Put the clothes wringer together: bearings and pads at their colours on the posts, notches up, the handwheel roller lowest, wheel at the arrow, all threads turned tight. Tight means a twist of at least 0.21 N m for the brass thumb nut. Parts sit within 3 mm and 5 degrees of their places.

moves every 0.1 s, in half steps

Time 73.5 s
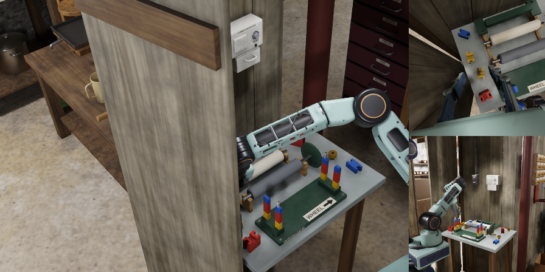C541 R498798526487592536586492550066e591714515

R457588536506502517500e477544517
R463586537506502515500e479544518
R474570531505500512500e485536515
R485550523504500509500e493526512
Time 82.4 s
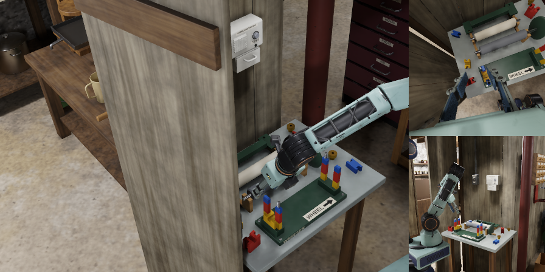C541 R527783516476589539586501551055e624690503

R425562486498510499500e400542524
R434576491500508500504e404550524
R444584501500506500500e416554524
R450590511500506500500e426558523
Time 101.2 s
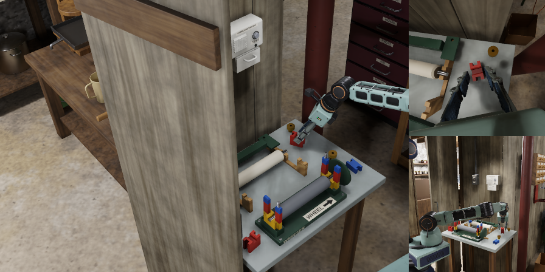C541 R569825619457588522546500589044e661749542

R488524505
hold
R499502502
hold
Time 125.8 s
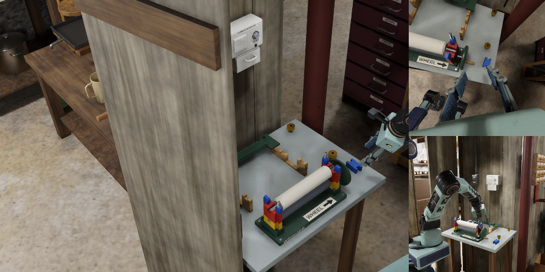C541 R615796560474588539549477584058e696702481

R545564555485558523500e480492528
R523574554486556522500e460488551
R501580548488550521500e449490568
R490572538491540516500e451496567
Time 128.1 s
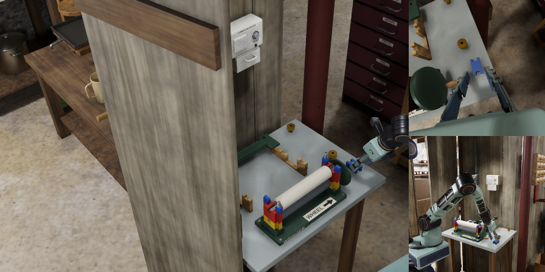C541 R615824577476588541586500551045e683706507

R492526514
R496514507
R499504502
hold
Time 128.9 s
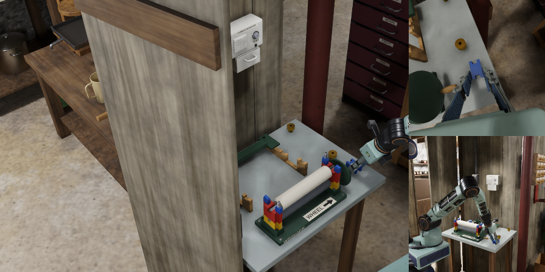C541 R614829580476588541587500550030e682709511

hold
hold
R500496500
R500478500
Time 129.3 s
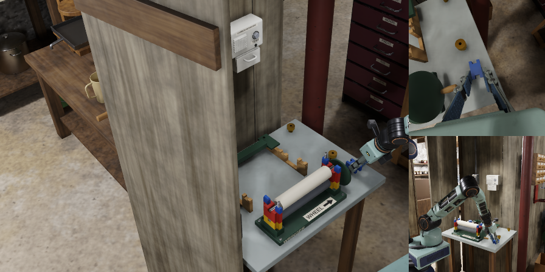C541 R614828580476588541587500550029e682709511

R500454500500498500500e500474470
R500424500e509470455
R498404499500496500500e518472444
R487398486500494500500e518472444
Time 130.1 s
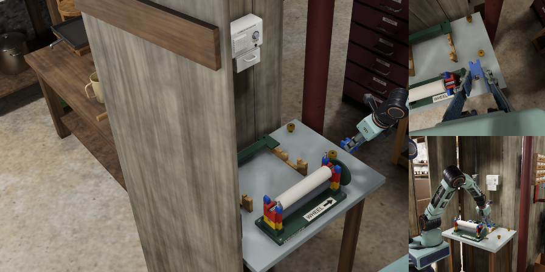C541 R604795571474588540583500555029e682696491

R434444433e481474469
R435448436499496502500e482480474
R437454437499494502500
R455482454
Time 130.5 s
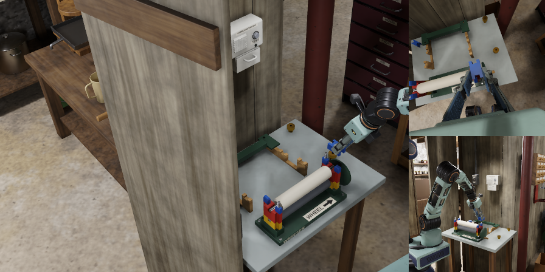C541 R590783556473588539581500558029e678690484

R475512475499496502500
R489516491
hold
R500500500
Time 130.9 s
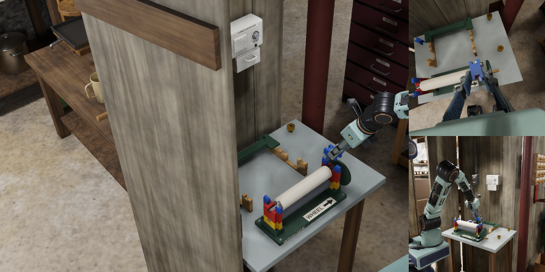C541 R587785553471588538580501559029e676689484

hold
R500502500
R502516501499500497500
R503528504
R501532503
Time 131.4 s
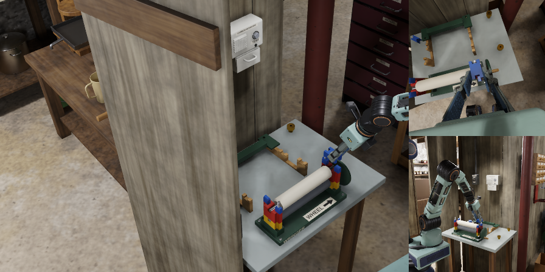C541 R587789553472588538580500559029e673688485

R500532500
R498532499
R498530499
R500528500
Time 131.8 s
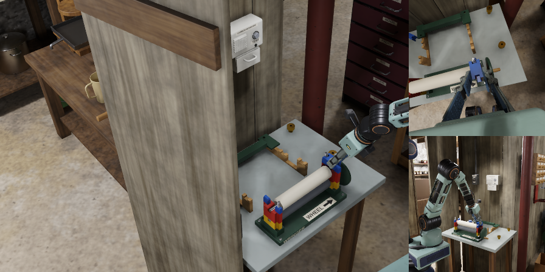C541 R587796553472588538580500559029e668687486

R501528498
R501516498
R501504498
hold
hold
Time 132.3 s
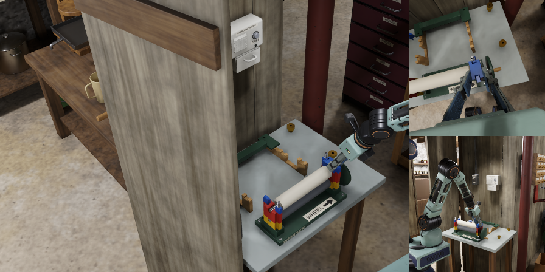C541 R587799553472588538580500559029e665686487

R500500500497500501515
hold
hold
hold
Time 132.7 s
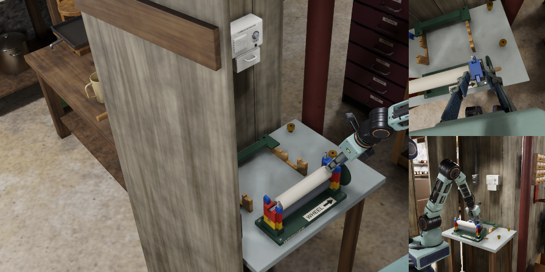C541 R587799553472588537580501559043e666686488

hold
hold
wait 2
R500486500
R500466500
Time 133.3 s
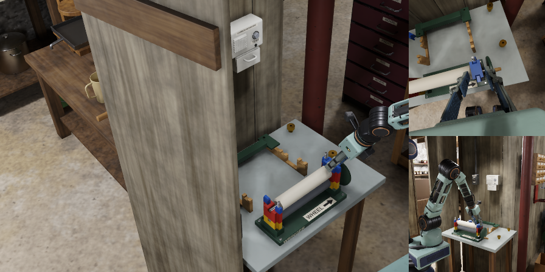C541 R587797553472589537580500559045e667686487

R497440501501494498500
R492416502499484497500e566534509
R469428506497478498503e543534533
R432474508497476498500e483518559
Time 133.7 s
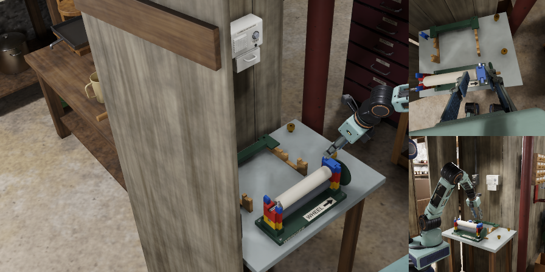C541 R584783554469589533574500567046e677692489

R402514512499476497504e441510577
R395530512500478500500e428512579
R399536512500480500500e429520577
R399538512500480500500
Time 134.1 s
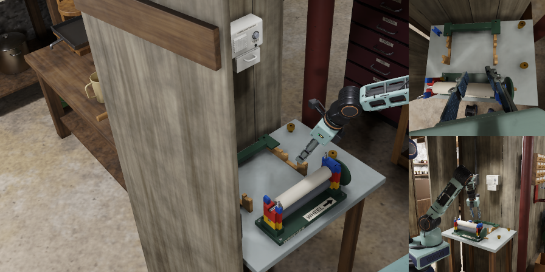C541 R560789557465590526560500580050e663695506

R396538513499478502503
R397536511501478503500
R399536512501480503500e431550567
R399538512501480503500e430558564
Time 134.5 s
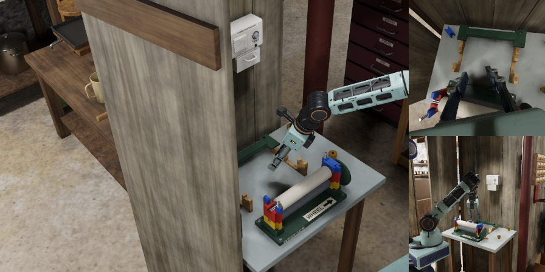C541 R537797560461590519546501589053e647705523

R398540514503480504500e428562556
R396538513503480504500
R398536514503480504504
R398536514503480504500
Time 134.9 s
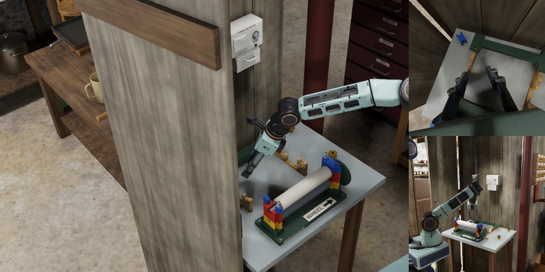C541 R515805563457590513532501595055e629719533

R400536515502480505505
R398536514503480506500e419578521
R397538516503480506500
R401536513504480505500
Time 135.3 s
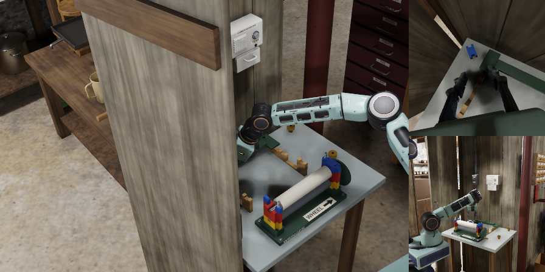C541 R495813565454588507518502598058e611736538

R413532513504484505500
R435524510503488504500
R461512508503494504503
R485504506503498504500
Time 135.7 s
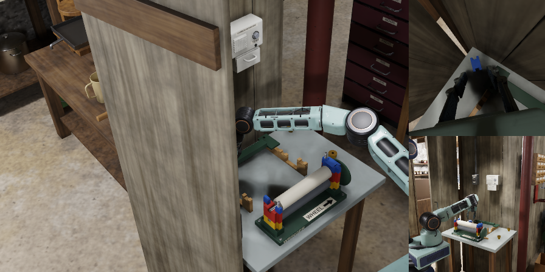C541 R480818567452587503508501600060e597747535

hold
hold
hold
hold
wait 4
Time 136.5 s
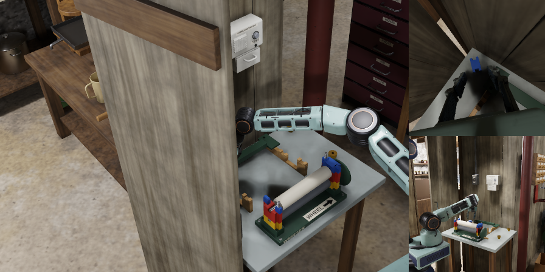C541 R480818567451587504508500600061e597747535

R500502500
hold
hold
hold
R494512499500500500490
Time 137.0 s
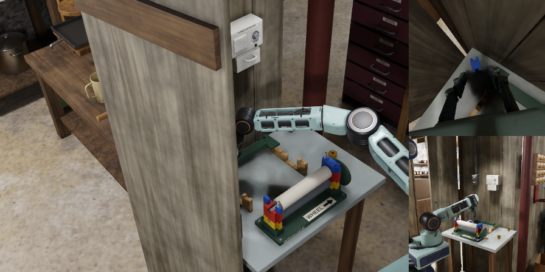C541 R481818567451587504508500600061e597747535

R487524499500498500481
R480536498
R478542499500500500486
R478538499
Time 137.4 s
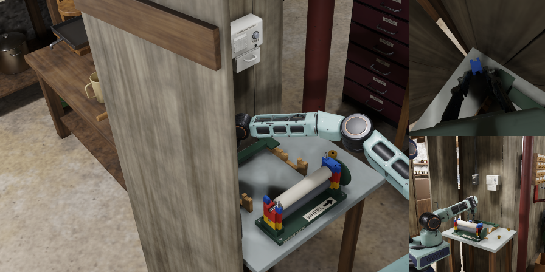C541 R477825567451587503507500600039e592752534

R484528500
R493514501
hold
hold
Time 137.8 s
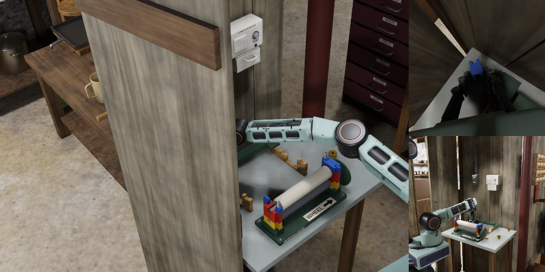C541 R475829567451587503507500600039e590755533

R500498500500500500461
hold
hold
hold
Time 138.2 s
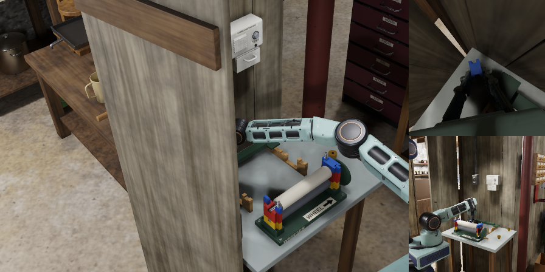C541 R475829567451587503507500600030e590755533

R500496500
R500480500e502496501
R501458498500504500500e506482501
R514438487499514497500
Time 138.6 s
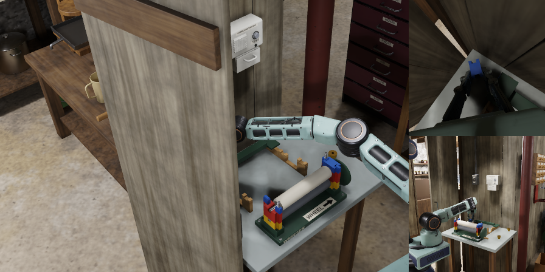C541 R475825567451587504509500600029e590753533

R533430470497522496500
R552436456497524496500
R565448445497524496500
R574456438498526495500e561404486
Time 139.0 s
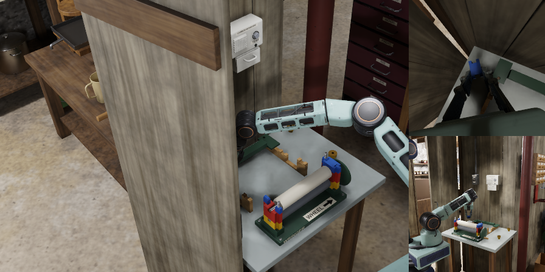C541 R483812560454588511524500597029e601733532

R574456438498526495500
R572456437497524496500
R572456437497524496500
R569456438497526498500
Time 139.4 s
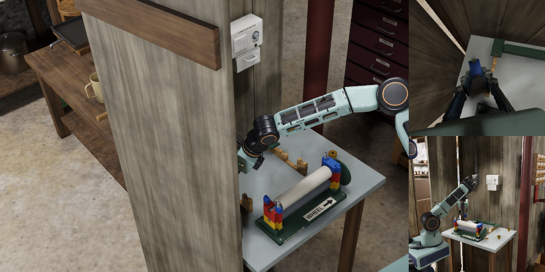C541 R501801544459589521545500589029e613712524

R569456438498526499500e543422444
R571456439500524500500e542428437
R571454439500526500500e542428425
R569454438500526500500
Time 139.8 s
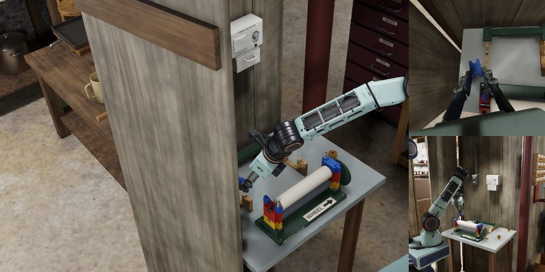C541 R516791531463588529562500579029e623694509

R568454439500526500500
R568456440500526500500
R564462442502524501500e538452395
R543492460502520501500e516472426
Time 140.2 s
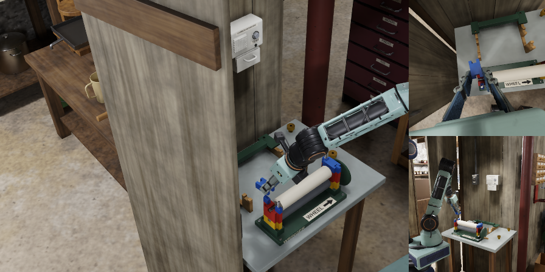C541 R532782518468587537576500565029e632681486

R523516479500516500500
R505516491499508502500
hold
hold
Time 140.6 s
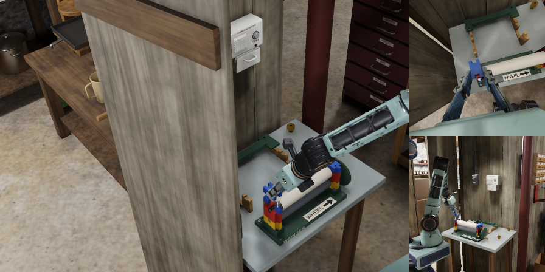C541 R535785515470587540580500560029e631679480

hold
hold
R502516497498502499500
R503532495
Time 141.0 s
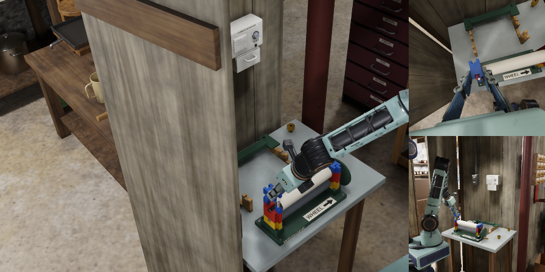C541 R535787515471587539581501559029e630679481

R500538496
R502536497
R501532498
R500530500
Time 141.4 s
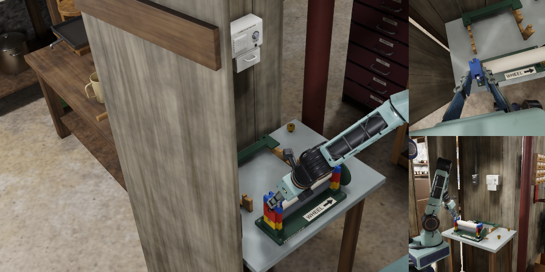C541 R535795514471587539581500559029e626681485

R500530500
R500526500
R498514499
hold
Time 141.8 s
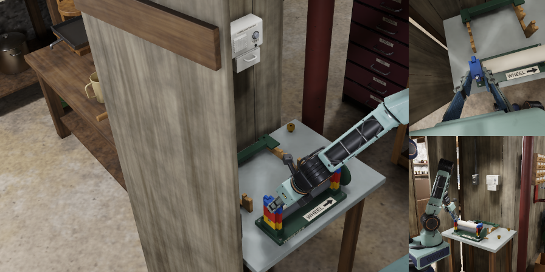C541 R535799514471587539581500559029e623682488

hold
R500500500500500500514
hold
R500500500
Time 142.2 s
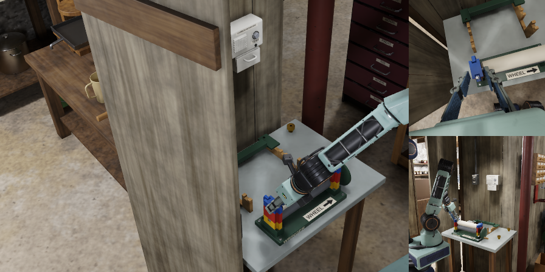C541 R535799514471587539581500559043e623682488

hold
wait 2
R500496500
R500478500500498500500
R500460504501494498503e525490484
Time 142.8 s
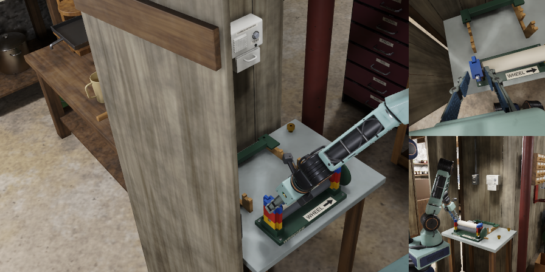C541 R535798514471587539581500559044e624682486

R499448522508480490500e530494496
R495448545513466484503e530502512
R492474571514460483500e520516546
R491500594517458482500e510528572
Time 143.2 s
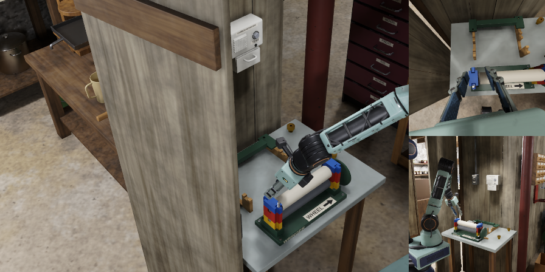C541 R534787521470587540568490573048e630682490

R492512605517458482500e505536581
R491512603516460484504e506540576
R491512603516460484500e506544572
R493512604517460482500e504546566
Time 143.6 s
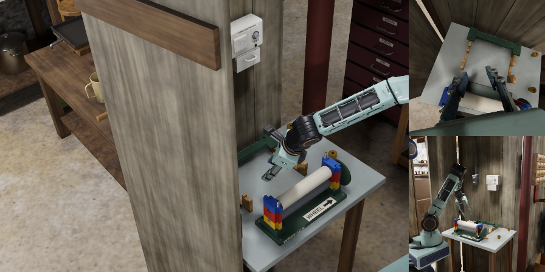C541 R532790546470587540537472589052e632691507

R492512605517460482500e502548563
R491512603517460482504e500548557
R489518602519458483500e497552555
R486526600520456481500e492556555
